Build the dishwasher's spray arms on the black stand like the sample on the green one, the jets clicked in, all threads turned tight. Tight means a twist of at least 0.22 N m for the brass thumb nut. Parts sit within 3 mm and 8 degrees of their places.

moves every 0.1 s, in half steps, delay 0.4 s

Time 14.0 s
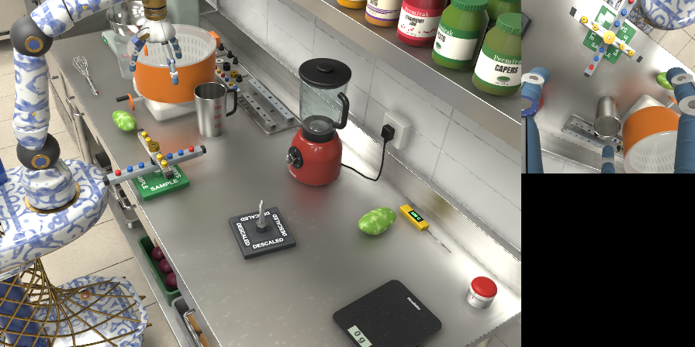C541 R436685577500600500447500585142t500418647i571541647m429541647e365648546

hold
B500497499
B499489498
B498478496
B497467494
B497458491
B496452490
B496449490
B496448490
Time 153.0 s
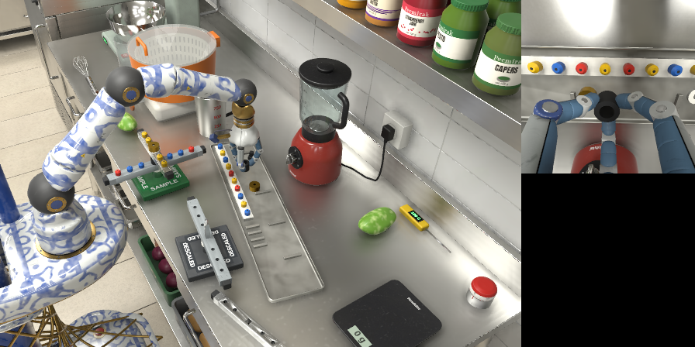C541 R493755555501600500522500598022t500480646i516509646m484510646e423670526

R463456378
R464456376
R464456376
R465462383
R468470395
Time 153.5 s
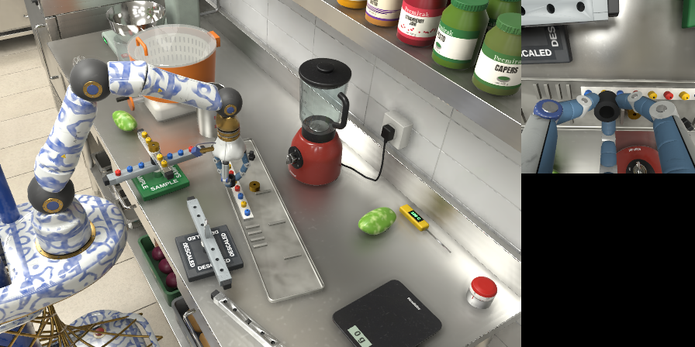C541 R483743524501600500522499598022t500480646i516509646m484510646e409656510

R474480408
R477490424m517488490
R483498442
R489502461
R494502478
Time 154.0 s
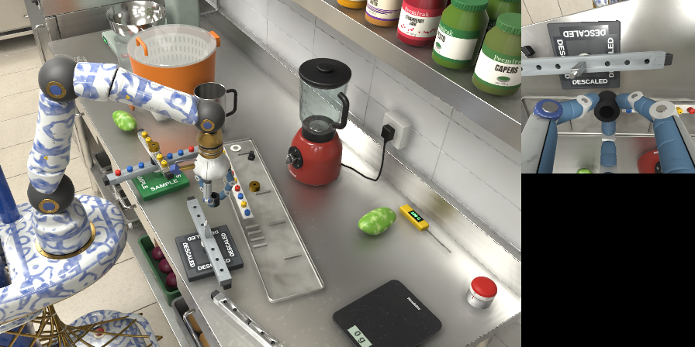C541 R473734495501600500522499598022t500480646i516509646m484510646e396650500

hold
hold
hold
R501502501
R500506503499500499500
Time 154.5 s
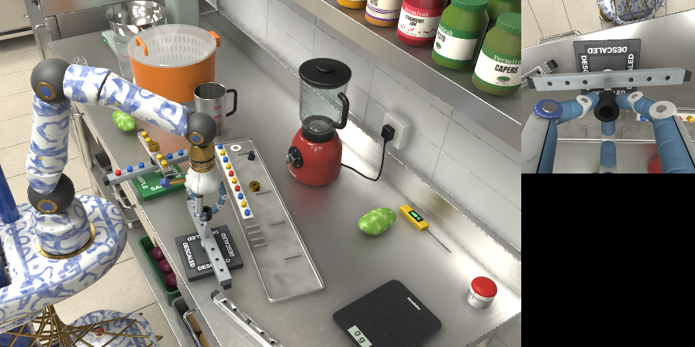C541 R469734484500600500522500598022t500480646i516509646m484510646e393649497

R500508503
R500510503i483488490
R500512500
R500512500
R500510500
R500510500
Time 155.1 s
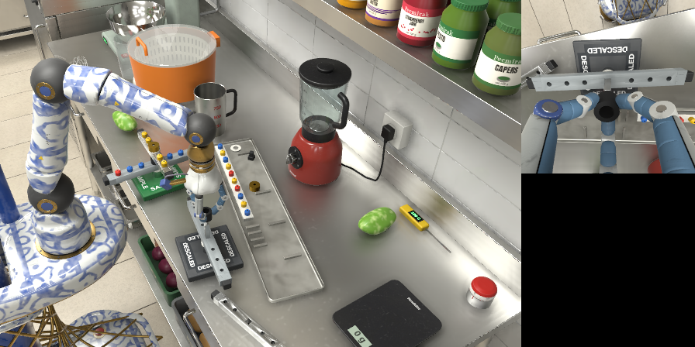C541 R469735484501600499522500598022t500480646i516509646m484510646e393649497

R500510500
R500510500
R500510500
R500510500
R500510500
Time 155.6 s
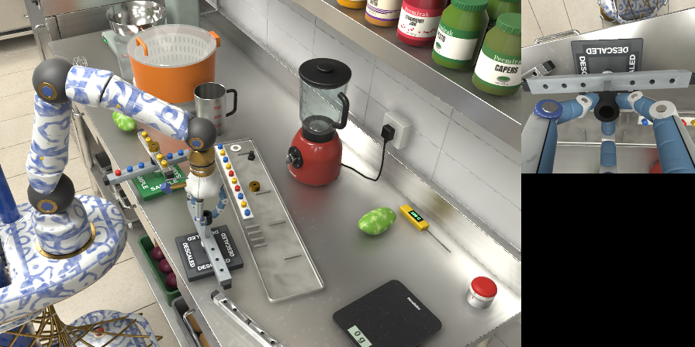C541 R470738484501600499522501598022t500480646i516509646m484510646e394649497

R500510500
R500508500
hold
Rm516488490
R500500500
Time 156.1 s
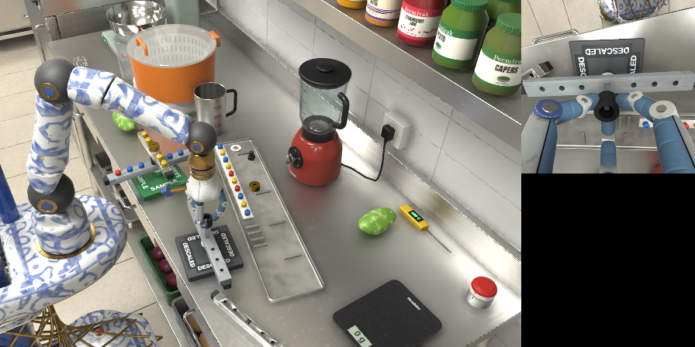C541 R470741484501600499522501598022t500480646i516509646m484510646e395650498

hold
R500510500
R500526500
R500540500
R500544500
R499536499
R499524499
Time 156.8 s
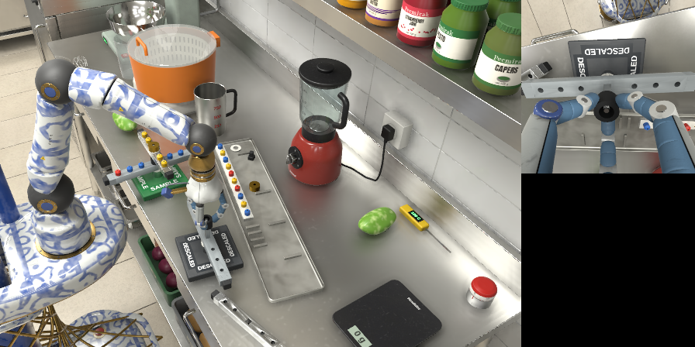C541 R470742484501600499522501598022t500480646i516509646m484509646e395650498

R500512500
hold
hold
Rt500512495i487491493m512491493
Rt500504498i495497498m504497498
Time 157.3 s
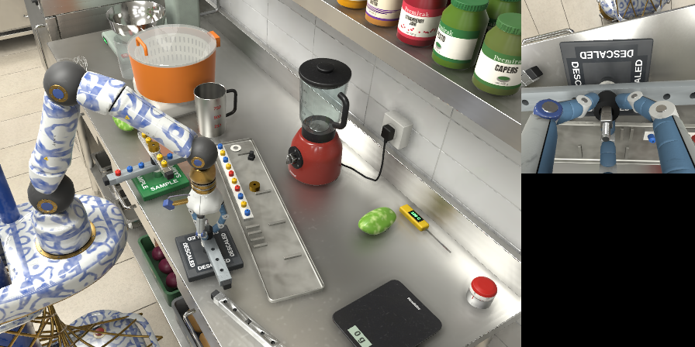C541 R470752484501600499522501598022t500480646i516509646m484509646e399651498

Rt500499500i501500500m499500500
Rt500499500i501501500m499501500
Rt500498500i502501500m499501500
Rt500498500i502501500m498501500
Rt500494500i506503500m495503500
Rt500489500i511506500m490506500
Rt500491500
Rm493504500
hold
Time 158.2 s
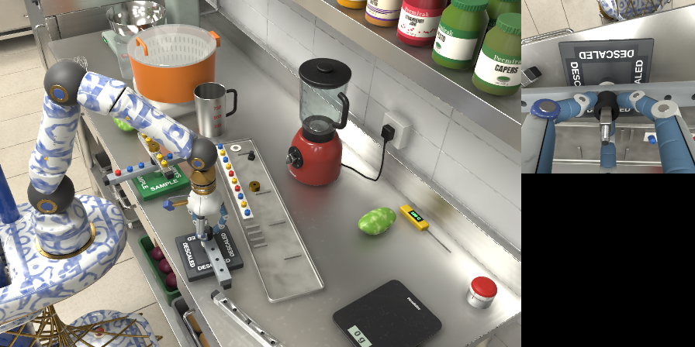C541 R470752484501600499522501598028t500477646i518511646m481511646e399651498

hold
R500496500
R500474500
R501446499
R502418493500498500500
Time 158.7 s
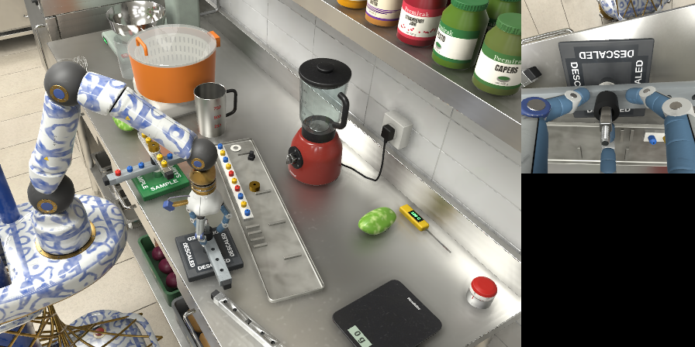C541 R470752484501600499522501598050t500466646i528516646m472517646e399651498

R510410481499494501500
R529440442500486503500
R548486401501478501500
R559526380501472501500
R558546379500472500500
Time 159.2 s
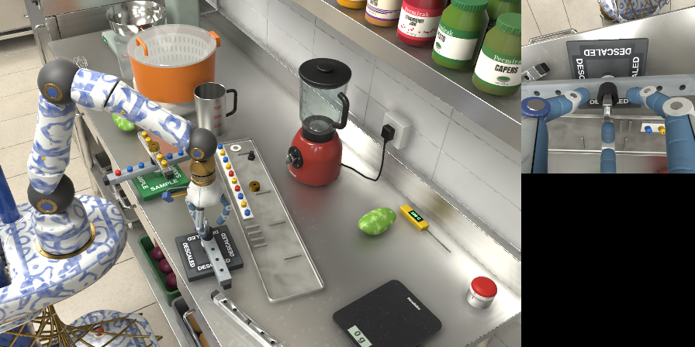C541 R470742484501600499522501598051t500466646i529517646m471517646e395650497

R558554381500472500500
R556556383499472499500e582556451
R550560391499474499500e574558450
R543562408499478499500
R535560423500482497500
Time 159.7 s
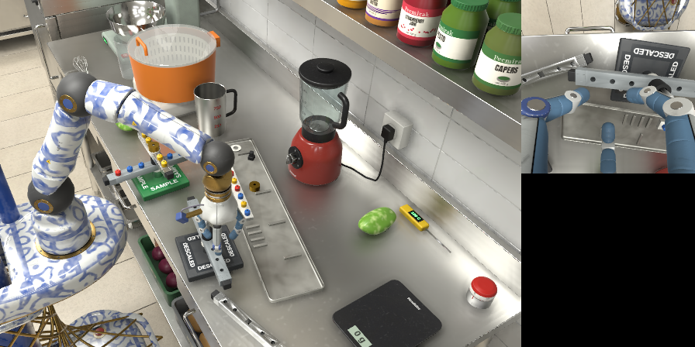C541 R480739460499600500503500600051t500466646i529517646m471517646e409655491

R530554438500486497500
R522542456499490499500
R516530470499492499500
R508516485
hold
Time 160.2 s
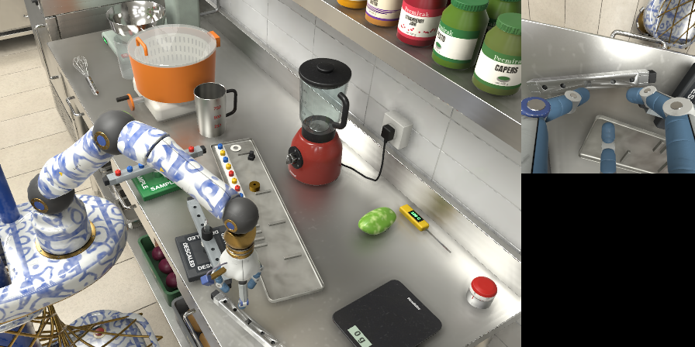C541 R492754434499600501482499598051t500466646i529517646m471517646e427671477

hold
hold
R499522501
R499544501499498499500
R499548501
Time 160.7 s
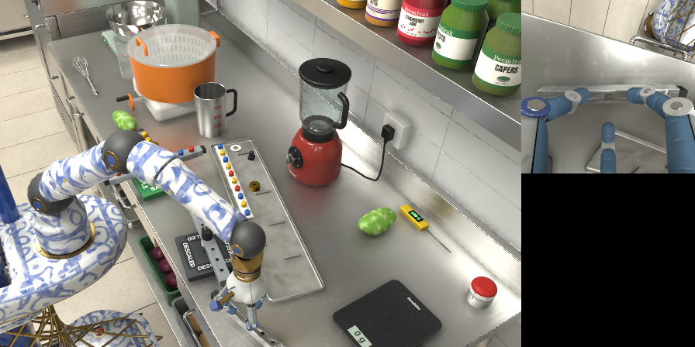C541 R495760427500600500476500597051t500466646i529517646m471517646e431677472

R500538500
R500528500
R500520500
hold
hold
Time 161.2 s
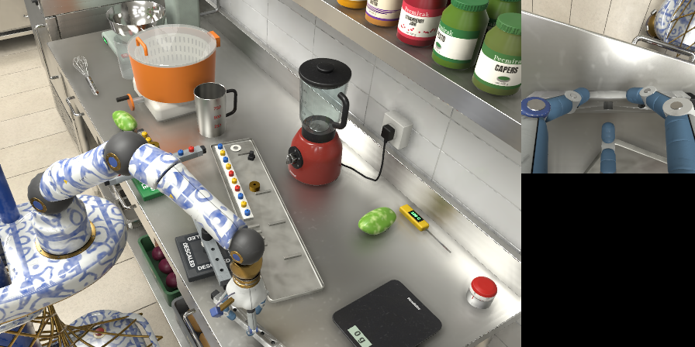C541 R495767427501600500475501597051t500466646i529517646m471517646e432678472

R500500500
hold
Rt500502500i498499500m502499500
Rt500505500i496498500m503498500
hold
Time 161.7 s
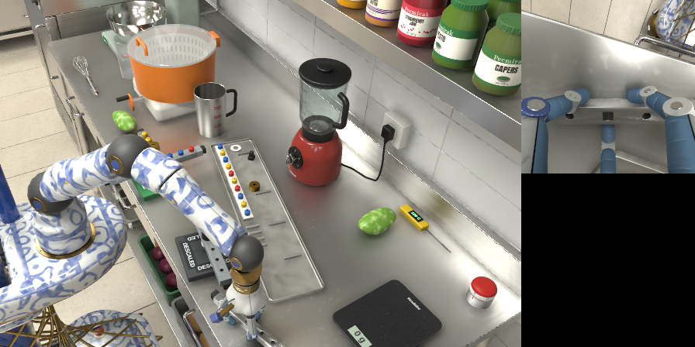C541 R495771427501600500475501597051t500466646i529517646m471517646e433679471

Rt500505500i496498500m503498500
Rt500505500i496498500m503498500
Ri496498500m503498500
Rt500504500i496498500m503498500
Rt500505500i496498500m503498500
Rt500500501i496498500m499500500
Rt500499500i496497500
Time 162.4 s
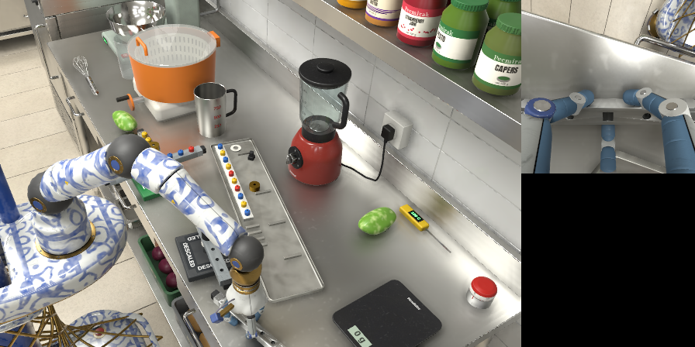C541 R495771427501600499475501597040t500473646i524514646m475515646e433679471

Ri495497500
Ri495497500
Ri494498500
Ri494497499m500501500
Ri493497499
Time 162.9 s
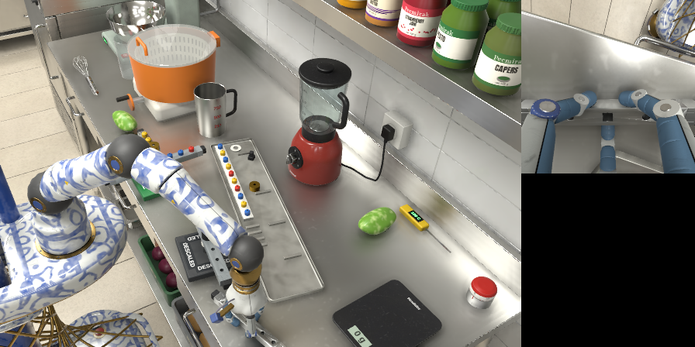C541 R495771427501600499475501597035t500475647i520511647m475514646e433679471

Ri493497499
Ri494497499
Ri493497499m501500500
Ri493497499m501500500
Ri493498499
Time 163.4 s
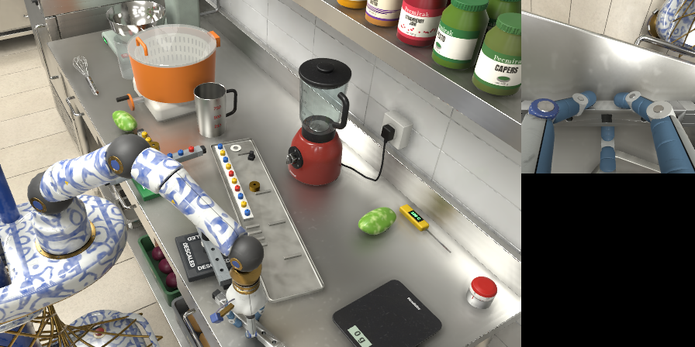C541 R495771427501600500475501597032t500475647i515508647m473515647e433679471

Ri492497499
Rt500502500i495499498m503499499
Rt500505498i492497495m508496497
Rt500508497i488495492m512494496
Rt500508497i487495492m514493495
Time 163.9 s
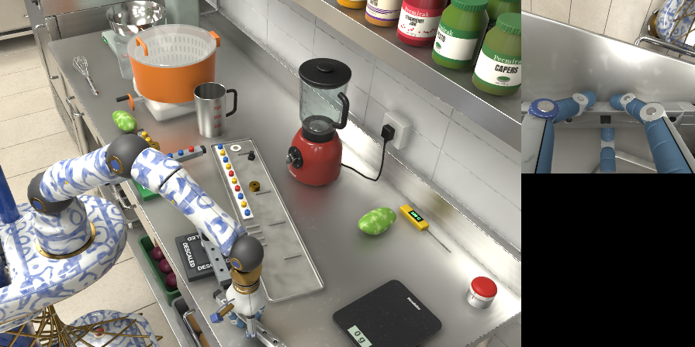C541 R495771427501600500475501597030t500475647i511504648m472515647e433679471

Ri487496493
hold
hold
R500496500
R500490500
R501482501
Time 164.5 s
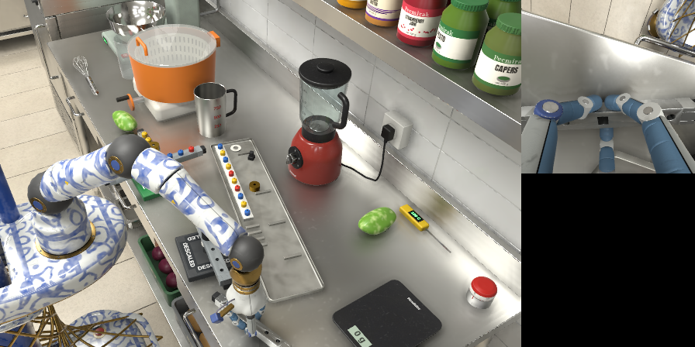C541 R495772427501600500475501597020t500484644i508499645m473513646e433680471

R510478505
R523476511
R543482521
R558488532
R570490542
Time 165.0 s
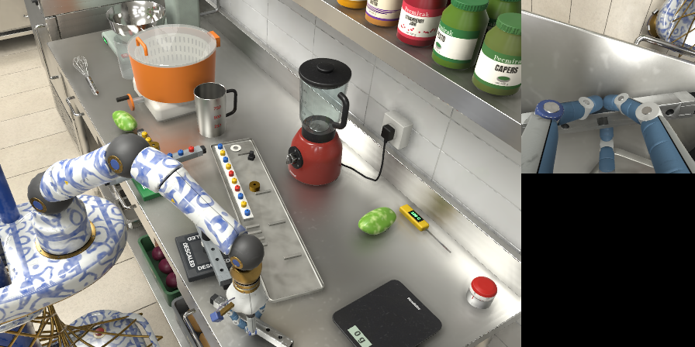C541 R495770427501600499475501597020t500484644i507497645m473513646e433679471

R570482545
R545466532
R514450522503502497500
R493448541513510494500
R489458574525518491500
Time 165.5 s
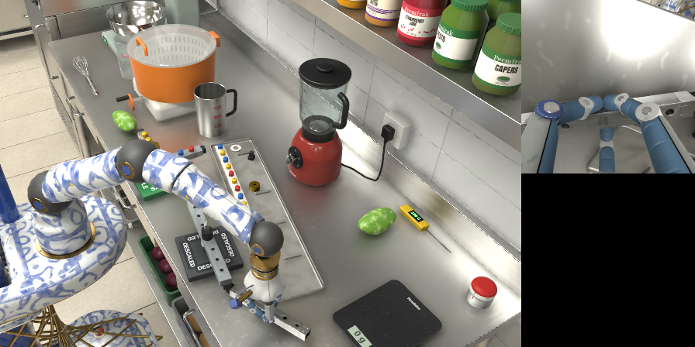C541 R507766433500600499475501597020t500484644i507497645m473513646e438685473

R484466603532524490500
R481466616536526492500e457438530
R479466623539528492500
R480468625541528495500
R480470625543526497500
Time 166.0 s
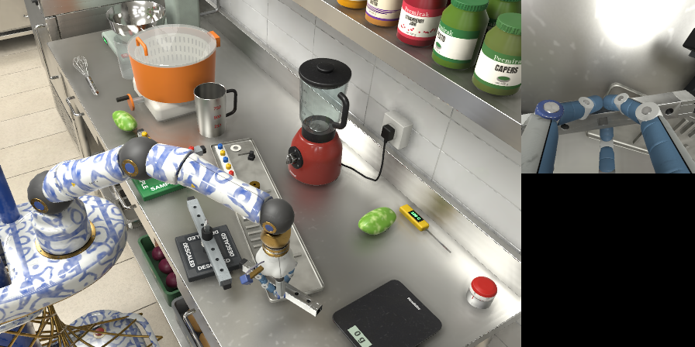C541 R512755445504600508481493598020t500484644i507497645m473513646e437683476

R482470624543526497500
R480470625544526498500
R480468625544524501500
R480468625545522503500
R480470625547522504500
